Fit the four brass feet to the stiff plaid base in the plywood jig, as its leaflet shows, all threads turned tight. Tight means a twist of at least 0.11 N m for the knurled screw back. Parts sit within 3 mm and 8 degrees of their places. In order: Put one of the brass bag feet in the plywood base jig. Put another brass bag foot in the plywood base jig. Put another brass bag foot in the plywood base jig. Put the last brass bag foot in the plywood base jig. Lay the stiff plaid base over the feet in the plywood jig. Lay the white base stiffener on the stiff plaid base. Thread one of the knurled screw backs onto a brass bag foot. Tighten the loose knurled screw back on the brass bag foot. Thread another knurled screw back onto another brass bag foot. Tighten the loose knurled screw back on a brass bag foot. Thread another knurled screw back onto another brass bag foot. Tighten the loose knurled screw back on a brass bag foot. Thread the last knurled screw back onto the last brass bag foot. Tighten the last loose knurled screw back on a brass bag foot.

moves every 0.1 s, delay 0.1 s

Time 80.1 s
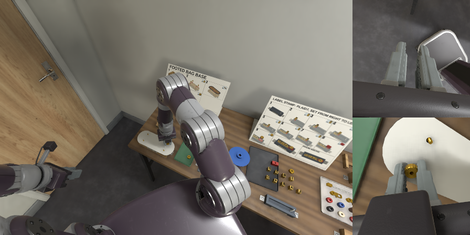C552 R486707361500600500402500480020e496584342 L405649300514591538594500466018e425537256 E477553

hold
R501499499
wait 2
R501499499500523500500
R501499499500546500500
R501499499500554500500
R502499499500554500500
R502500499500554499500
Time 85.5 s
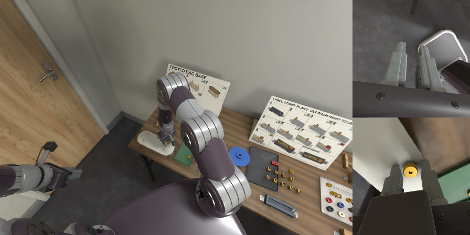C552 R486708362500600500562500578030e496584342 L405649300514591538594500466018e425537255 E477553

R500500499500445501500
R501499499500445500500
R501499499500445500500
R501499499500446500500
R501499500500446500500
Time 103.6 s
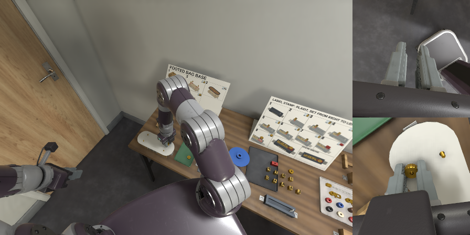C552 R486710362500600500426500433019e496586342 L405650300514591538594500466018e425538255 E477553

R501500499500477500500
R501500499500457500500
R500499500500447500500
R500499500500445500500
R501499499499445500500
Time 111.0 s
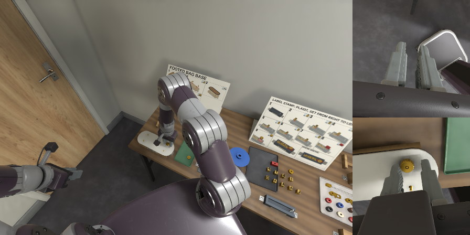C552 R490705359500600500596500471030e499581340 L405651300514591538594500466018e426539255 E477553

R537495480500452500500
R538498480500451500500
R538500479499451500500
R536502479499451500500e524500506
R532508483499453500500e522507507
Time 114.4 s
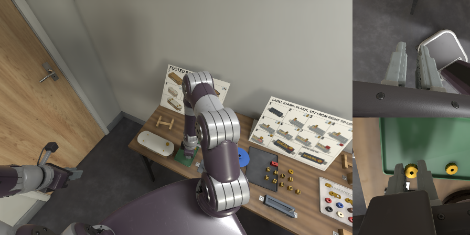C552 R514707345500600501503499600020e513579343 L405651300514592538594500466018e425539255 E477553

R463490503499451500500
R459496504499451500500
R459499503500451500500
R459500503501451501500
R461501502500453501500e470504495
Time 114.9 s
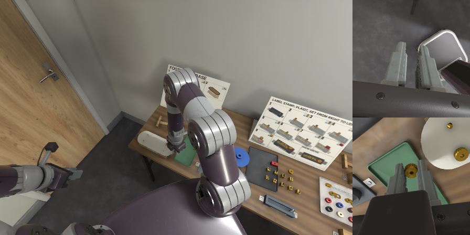C552 R494703347501600500422501563020e496577337 L405651300514592538594500466018e426539255 E477553

R465503501500458501500e476506494
R474504500500468501500e484507495
R487505500500481501500e491507498
R496504500500491501500e497506501
R500501500500496501500e499502501
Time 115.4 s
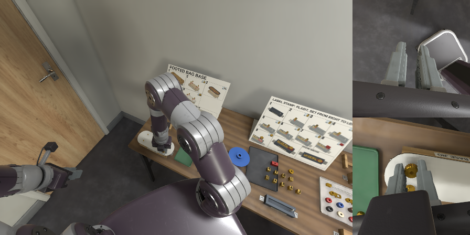C552 R480705348500600500400500509020e489579335 L405650300514591538594500466018e426539255 E477553

Re500501501
hold
hold
hold
R501500501
R501501502
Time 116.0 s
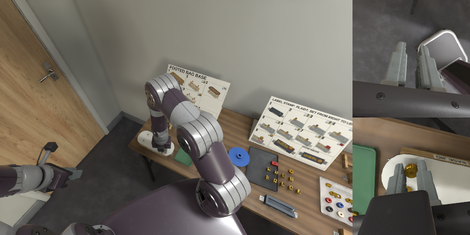C552 R480705348500600500400500507020e489580335 L405650300514591538594500466018e426539255 E477553

R501501503
R501501504500498500500
R501502504500493500500
R501502503500488500500
R501503502500484500500
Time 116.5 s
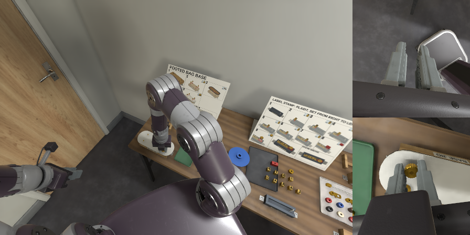C552 R480706350500600500400500500020e489581336 L405650300514591538594500466018e426539255 E477553

R501503501501483500500
R501504500501483500500
R501503499500486500500
R500502499500490500500
R500500500500494501500
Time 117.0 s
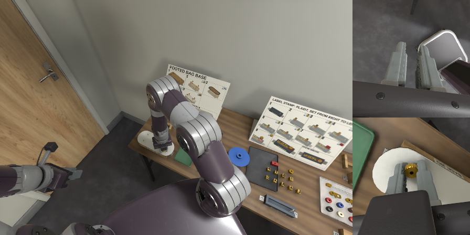C552 R480708351500600500404500472020e489583337 L405650300514591538594500466018e426539255 E477553

hold
R501499499500500500500
hold
hold
hold
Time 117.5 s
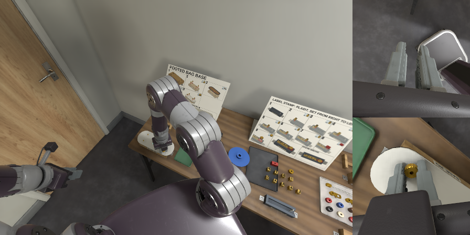C552 R480709351500600500405500469020e489583337 L405650300514591538594500466018e426539255 E477553

R501499499500523500500
R501499499500546500500
R502499499500554500500
R502499499500554500500
R502499498500554499500
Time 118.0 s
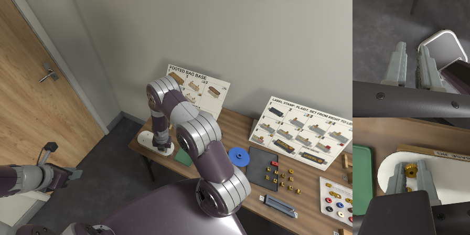C552 R480709351499600500405499532020e489583337 L405650300514591538594500466018e426539255 E477553

R502499498500554499500
R502499498500555499500
R502499498499555500500
R502500498499555500500
R502500498500554499500
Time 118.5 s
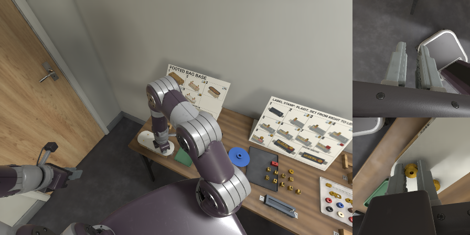C552 R480709351499600500478500598020e489583337 L405650300514591538594500466018e426539255 E477553

R501500497500554499500
R501499497499555500500
R501499497499555500500
R501500497499554500500
R501500497500554500500
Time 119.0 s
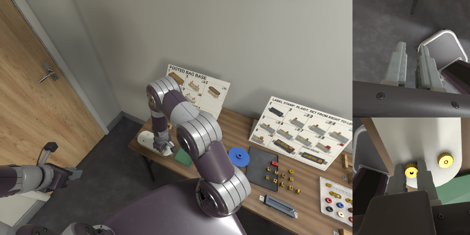C553 R480709350500600500572500569020e489583336 L405650300514592538594500466018e426539254 E477553

R500500497500555500500
R500500498499555500500
R500500498499554500500
R500500498500554500500
R500500498500555500500
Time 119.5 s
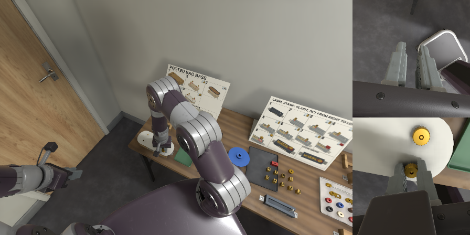C552 R480709351500600500597500474020e489584337 L405650300514591538594500466018e426539255 E477553

R500500499500555500500
R500500499500555500500
R500500499500554500500
R500500499500554500500
R500500499500554500500
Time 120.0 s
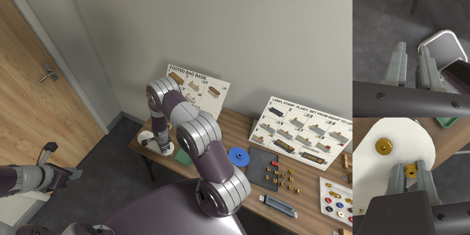C552 R480709351500600500528500404020e489584337 L405650300514591538594500466018e426539255 E477553

R501500499500555500500
R501500499500555500500
R501500499500551500500
R501500499500531500500
R501500499500511500500
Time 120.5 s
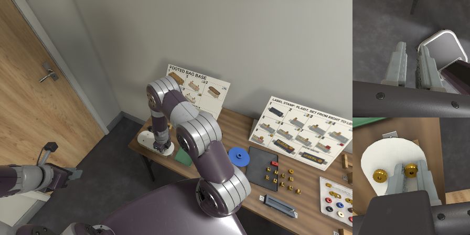C552 R480709351500600500437500423020e489584337 L405650300514591538594500466018e426539255 E477553

hold
hold
R500500499500477500510
R500500499500454500500
R501500499500445500500
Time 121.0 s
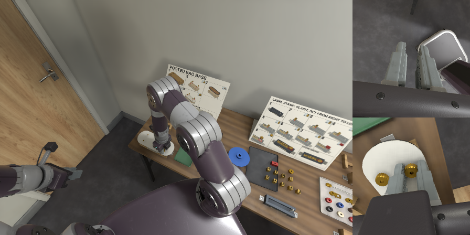C552 R480709351500600500452500412030e489584337 L405650300514591538594500466018e426539255 E477553

R501499499499445500500
R500499499499445500500
R500499500500445500500
R501499499500445500500
R501499499500446501500
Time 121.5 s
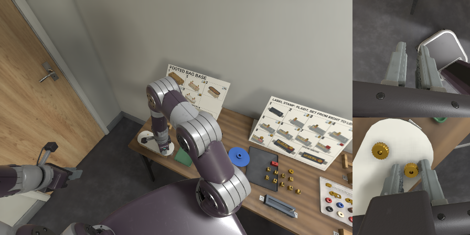C552 R480709351500600500551500414030e489584337 L405650300514591538594500466018e426539255 E477553

R501499499500446501500
R501499500500445500500
R501500500500445500500
R501500499500446500500
R501499499500445500500
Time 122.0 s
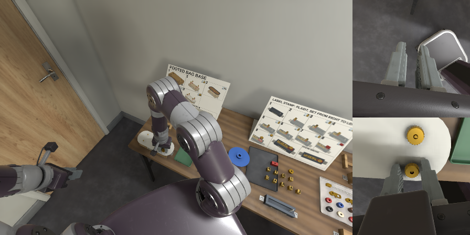C552 R480709351500600500600500499030e489584337 L405650300514591538594500466018e426539255 E477553

R501499499500445500500
R501499499500445500500
R501499499500446500500
R500499499500446500500
R500500499500445500500
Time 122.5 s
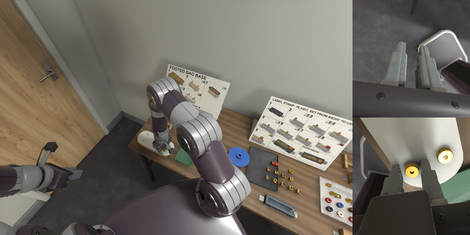C552 R480709351500600500553500585030e489584337 L405650300514591538594500466018e426539255 E477553

R501500500500445500500
R501499500500446500500
R501499499500446500500
R501499499500445500500
R501499499500445500500
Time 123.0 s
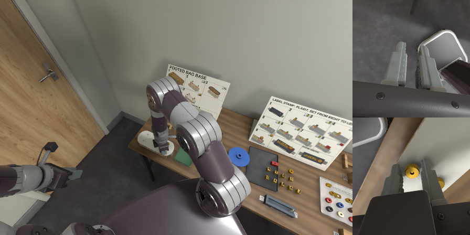C552 R480709351500600500454500589030e489584337 L405650300514591538594500466018e426539255 E477553

R501499499500445500500
R501500499500445500500
R501500500500446501500
R500499500500446501500
R501499499500449500500
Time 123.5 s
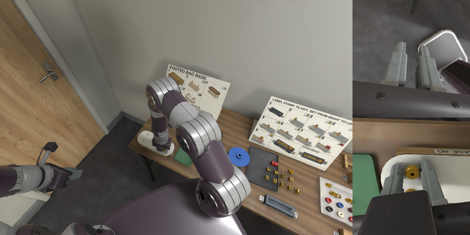C552 R480709351500600500400500507030e489584337 L405650300514591538594500466018e426539255 E477553

R501499499500468500500
R500499500500489500500
hold
R501499499
R501499499500504500484
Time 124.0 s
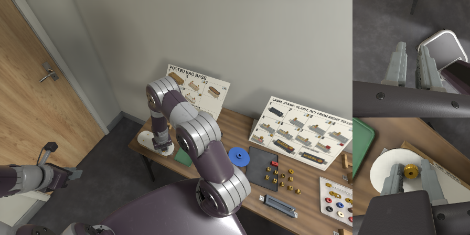C552 R480709351500600500405500468030e489584337 L405650300514591538594500466018e426539255 E477553

R501499499500523500500
R501500499500543500500
R501500499500553500500
R501500499500555500500
R501500499500555500500
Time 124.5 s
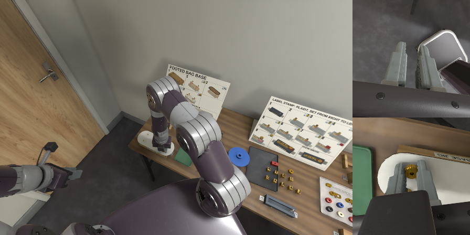C552 R480709351500600500405500531020e489584337 L405650300514591538594500466018e426539255 E477553

R501500499500554499500
R501500499500554499500
R502500499500555500500
R502500498500555500500
R502500498499555499500
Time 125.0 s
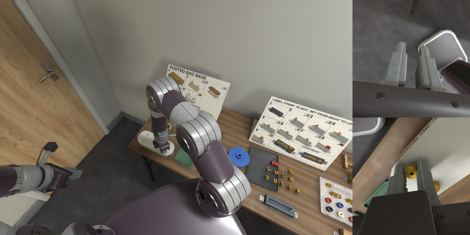C552 R480709351499600501478499598020e489584337 L405650300514591538594500466018e426539255 E477553

R502500498499554499500
R502500498499555500500
R501500497500555500500
R501500497500554500500
R501500497499554500500
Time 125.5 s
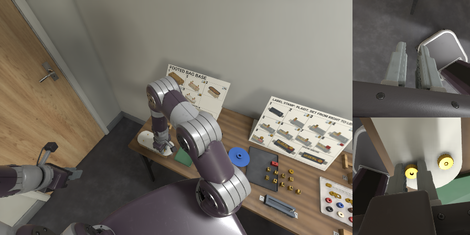C553 R480709351500600501572499569020e489584336 L405650300514591538594500466018e426539255 E477553

R501500497499555500500
R501500497499555500500
R501500498499555500500
R501500498500555500500
R501500498500555500500
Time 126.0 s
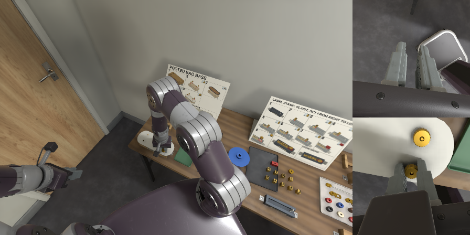C552 R480709351500600500597500474020e489584337 L405650300514591538594500466018e426539255 E477553

R500500498500554500500
R500500498499554500500
R500500498500555500500
R500500498500555500500
R500500498500555500500
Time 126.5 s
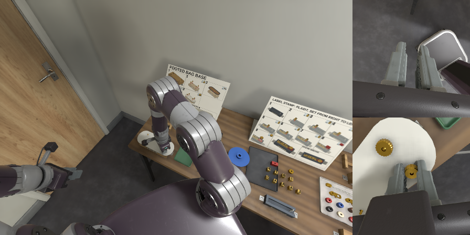C552 R480709351500600500527500404020e489584337 L405650300514591538594500466018e426539255 E477553

R500500498500554500500
R500500498500554500500
R500500498500551500500
R500500498499532500500
R500500498499511500500
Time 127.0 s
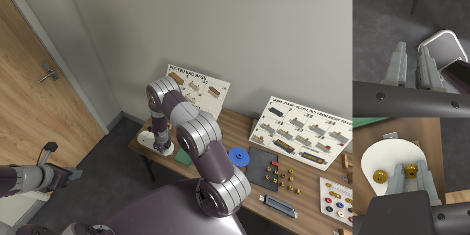C552 R480709351500600501437500422020e489584337 L405650300514591538594500466018e426539255 E477553

R501500498500502500500
hold
hold
R500500498499476500510
R500500498499454500500
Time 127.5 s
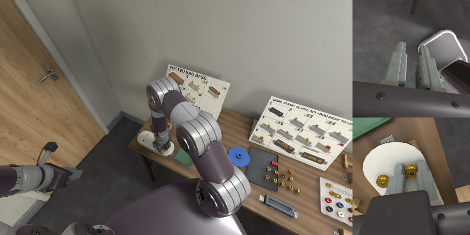C552 R480709351500600500436500423022e489584337 L405650300514591538594500466018e426539255 E477553

R500499500500445500500
R501499500500445500500
R501499500500445501500
R501499499499445501500
R501499499500445500500
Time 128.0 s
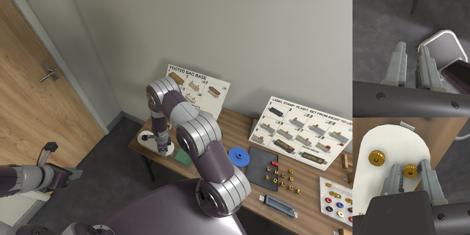C552 R480709351500600500532500405030e489584337 L405650300514591538594500466018e426539255 E477553

R500500500500446500500
R500500500500446500500
R501499499500445500500
R501499499500445500500
R501499499499446500500
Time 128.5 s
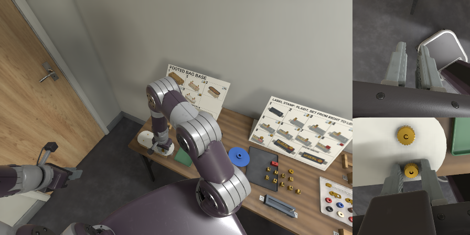C552 R480709351500600500598500479030e489584337 L405650300514591538594500466018e426539255 E477553

R501499499499446500500
R501499500500445500500
R501499500500445501500
R500499499500445501500
R500499499500445500500
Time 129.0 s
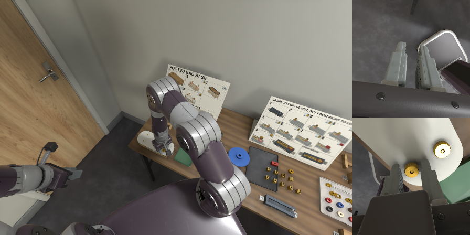C552 R480709351500600500569500573030e489584337 L405650300514591538594500466018e426539255 E477553

R501499500500445500500
R501499500500446500500
R501499499500446500500
R501499499500445500500
R501499499500445500500
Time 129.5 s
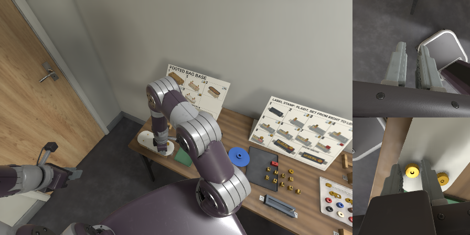C552 R480709351500600500473500596030e489584337 L405650300514591538594500466018e426539255 E477553

R501500499500446501500
R500500500500446501500
R501499500500445500500
R501499499500445500500
R501499499500446500500
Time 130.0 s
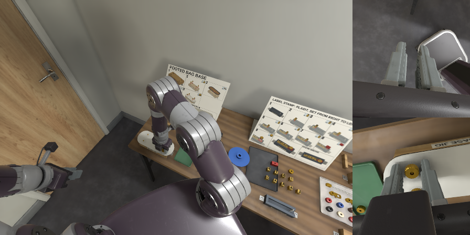C552 R480709351500600500404500527030e489584337 L405650300514591538594500466018e426539255 E477553

R501499499500449501500
R500499499500468501500
R501499500500489500500
hold
hold
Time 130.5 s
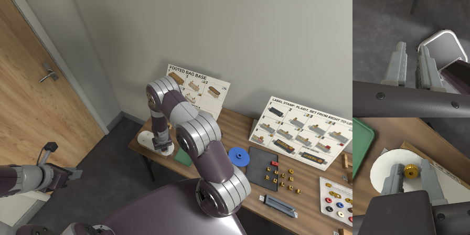C552 R480709351500600500405500468030e489584337 L405650300514591538594500466018e426539255 E477553

R500500499500523500484
R500500499500546500500
R501499499500554500500
R501499499501555500500
R501499499500555500500
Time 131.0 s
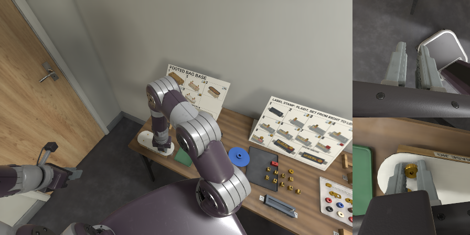C552 R480709351500600500405500531020e489584337 L405650300514591538594500466018e426539255 E477553

R501499499500554500500
R501500499500554499500
R501500499500555499500
R501499499500555500500
R502500499500555500500
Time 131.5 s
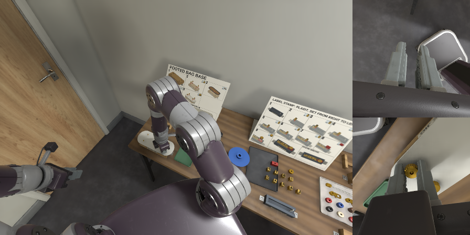C552 R480709351500600501478499597020e489584337 L405650300514591538594500466018e426539255 E477553

R502500499499555500500
R502499499499555500500
R502499499500555500500
R502500499500555499500
R502500498500554500500
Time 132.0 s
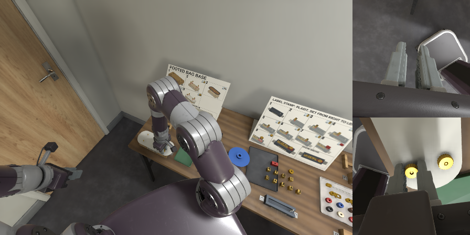C552 R480709351500600501572500569020e489584337 L405650300514591538594500466018e426539255 E477553

R502500498500554500500
R501500498499555500500
R501500498499555500500
R501500498500555500500
R501500498500555500500
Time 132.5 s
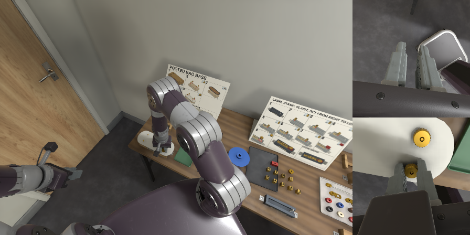C552 R480709351500600500597500474020e489584337 L405650300514591538594500466018e426539255 E477553

R501500498500555500500
R501500498500555500500
R501500498500555500500
R501500498500555500500
R501500498500555500500
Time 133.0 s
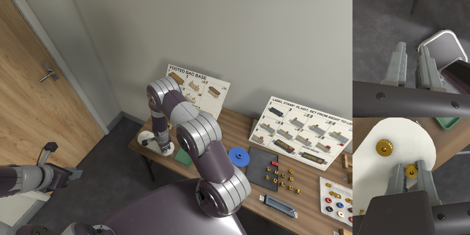C552 R480709351500600500528500404020e489584337 L405650300514591538594500466018e426539255 E477553

R501500498500554500500
R501500498500554500500
R500500498499551500500
R500500498499532500500
R501500498500512500500
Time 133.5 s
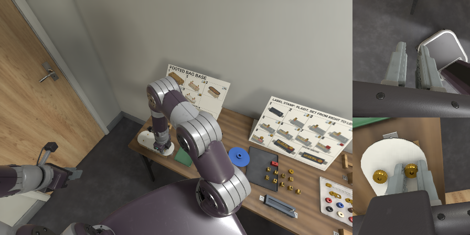C552 R480709351500600500437500422020e489584337 L405650300514591538594500466018e426539255 E477553

hold
hold
R501499499500500500500
hold
hold
hold
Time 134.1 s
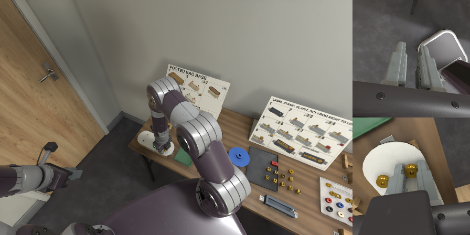C552 R480709351500600501433500425020e489584337 L405650300514591538594500466018e426539255 E477553

R501500499499477500510
R500500498499454499500
R500499499500445500500
R500499500500445500500
R501499500500446500500
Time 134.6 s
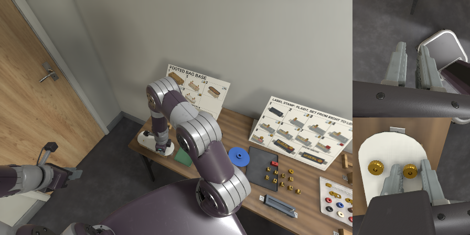C552 R480709351500600500502500400030e489584337 L405650300514591538594500466018e426539255 E477553

R501499500500446501500
R501499499499445501500
R501500499500445500500
R500500500500445500500
R500499500500445500500
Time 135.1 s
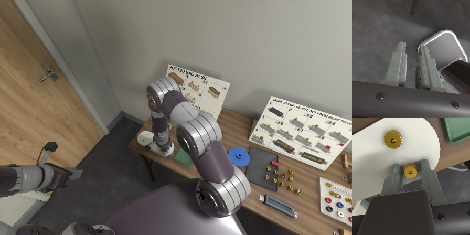C552 R480709351500600500587500450030e489584337 L405650300514591538594500466018e426539255 E477553

R501499499500446500500
R501499499500446500500
R501499499499445500500
R501499499499445500500
R501500500500445500500
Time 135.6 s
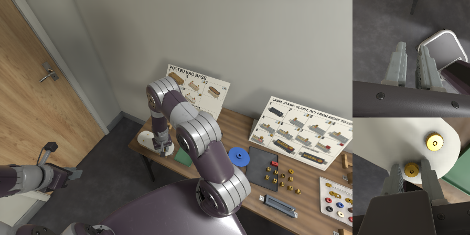C552 R480709351500600500587500548030e489584337 L405650300514591538594500466018e426539255 E477553

R501499500500446501500
R501499499500446501500
R501499499500445500500
R500499499500445500500
R500499500500445500500
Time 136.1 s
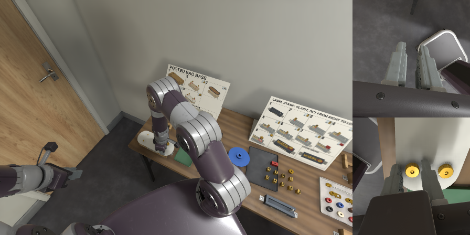C552 R480709351500600500504500600030e489584337 L405650300514591538594500466018e426539255 E477553

R501500500500445500500
R501500499500446500500
R501499499500446501500
R501499499500445501500
R501499500500445500500
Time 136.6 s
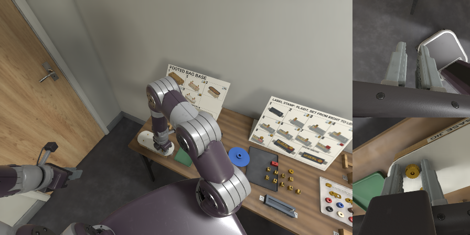C552 R480709351500600500416500555030e489584337 L405650300514591538594500466018e426539255 E477553

R500499500500445500500
R500499499500446501500
R501499499500450501500
R501499500500468500500
hold
